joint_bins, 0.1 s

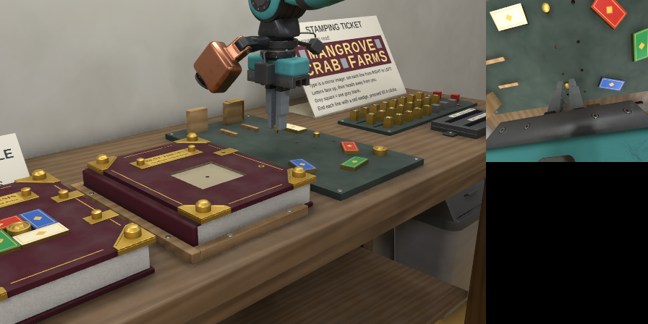R joints 1 9 97 0 74 -92, 741 -18 56, 0 0 -100, -100 0 0, 10. Base. Camera 78 704 315, 68 -65 -32, -69 -72 -1

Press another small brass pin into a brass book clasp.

121 127 127 128 129 135 0 128 128 128
